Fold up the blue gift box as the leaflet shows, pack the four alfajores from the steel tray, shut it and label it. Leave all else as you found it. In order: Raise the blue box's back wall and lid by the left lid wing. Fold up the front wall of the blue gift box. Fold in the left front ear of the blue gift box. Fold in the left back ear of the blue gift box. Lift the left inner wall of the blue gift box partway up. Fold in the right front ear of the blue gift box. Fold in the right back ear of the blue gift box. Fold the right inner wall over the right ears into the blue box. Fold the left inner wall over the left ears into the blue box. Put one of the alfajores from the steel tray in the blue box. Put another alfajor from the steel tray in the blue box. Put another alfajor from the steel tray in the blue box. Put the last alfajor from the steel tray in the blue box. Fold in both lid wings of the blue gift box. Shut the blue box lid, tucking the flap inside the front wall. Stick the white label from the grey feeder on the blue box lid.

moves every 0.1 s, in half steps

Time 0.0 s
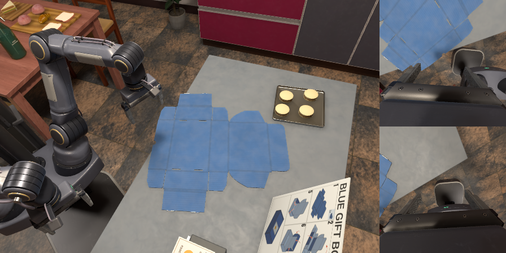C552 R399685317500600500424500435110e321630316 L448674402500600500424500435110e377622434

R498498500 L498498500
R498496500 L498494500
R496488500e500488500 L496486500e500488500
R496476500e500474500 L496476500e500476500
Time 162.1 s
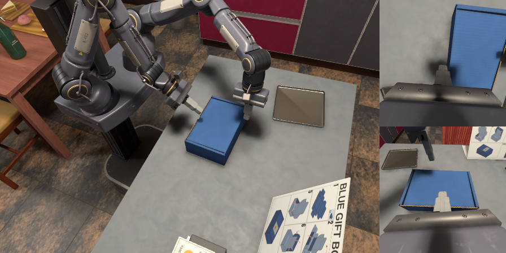C552 R495695414573558463463488408000e430586439 L536699408492598484411500545000e506624486

R504476396474482505500
R498480396472482505500
R494486398472482505500
R488492401472482505500
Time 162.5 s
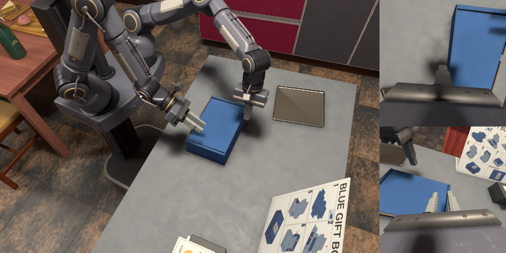C552 R495691391576553462477468408024e430585423 L536699408492598484411500545000e506624486

R484494403472482505500
R482496405472482505500
R480496405470482505500
R478496409470482505500
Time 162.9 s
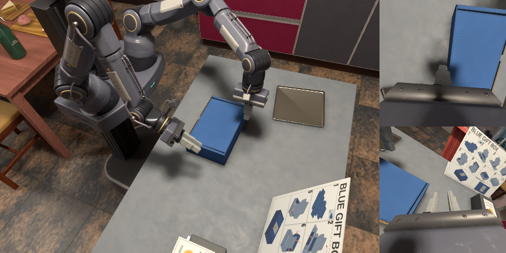C552 R492690369579548462491447415024e430587409 L536699408492598484411500545000e506624486

R476496411470484505500
R474498411470486505500e510524454
R472500413470486505500e512528456
R469500417470486505500e510530456
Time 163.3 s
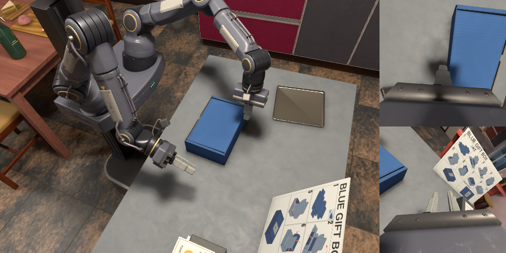C552 R487690349582542461502429429024e431592398 L536699408492598484411500545000e506624486

R465500417470486505500e508530454
R463500414468486507500
R463500418468486507500
R461502418468488505500
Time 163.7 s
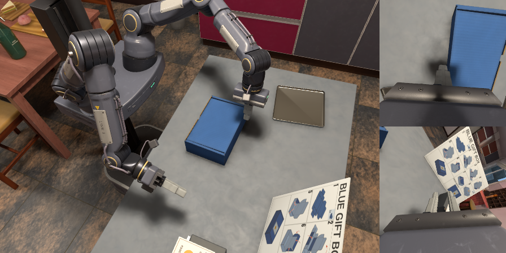C552 R479690331585536461513415449024e432599388 L536699408492598484411500545000e506624486

R459506422470488505500
R459512428470490505500
R455520432470490505500e510560450
R449532436470492505500
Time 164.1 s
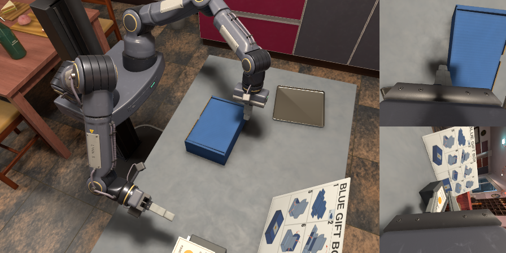C552 R470693314587530461520406471024e433610377 L536699408492598484411500545000e506624486

R446540444472492505500
R448542450476492505500
R465528469484496501500
R486510489
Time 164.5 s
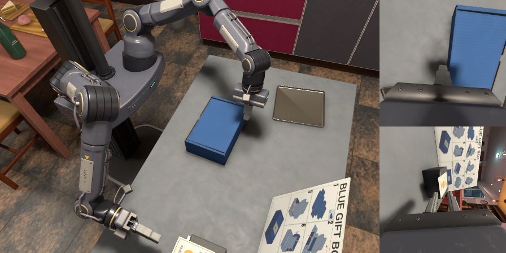C552 R461701304588527461524404488024e431623367 L536699407492598484411500545000e506624486

R498498502
hold
hold
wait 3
R500496504
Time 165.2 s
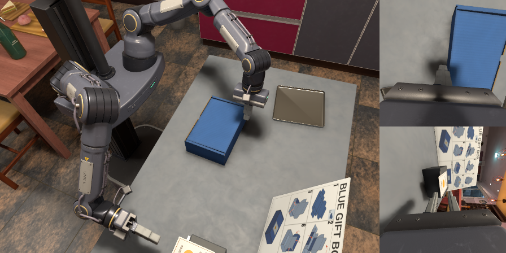C552 R460702303588526460523403489024e431623366 L536699408492598484411500545000e506624486

hold
hold
hold
R516514493500498500500
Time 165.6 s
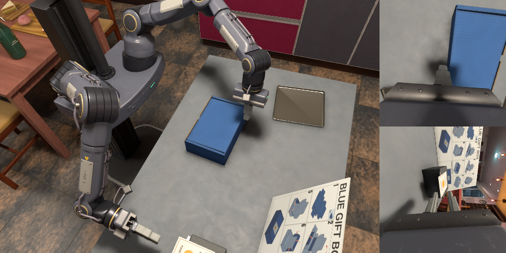C552 R461702303588526460523403489024e431623367 L536699408492598484411500545000e506624486

R531528483
R537524481
R537512485
R537504485
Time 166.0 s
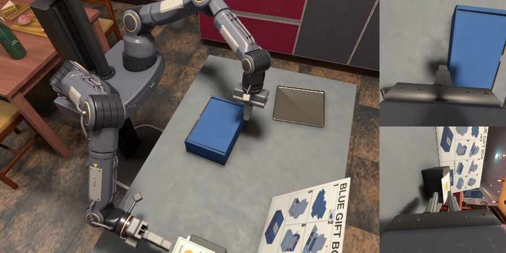C552 R469707299588526461523403489024e433628366 L536699408492598484411500545000e506624486

R533502487500500502476
R518498495
R506494500
R500492502
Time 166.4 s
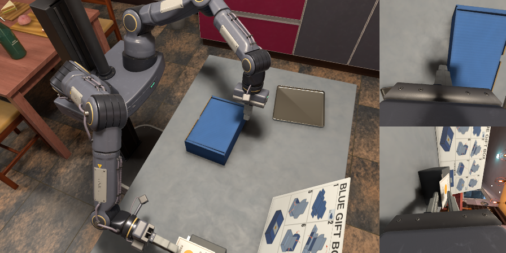C552 R473707297588526461524404489022e434629366 L536699408492598484411500545000e506624486

hold
R498494502
R498500502500500500500
hold
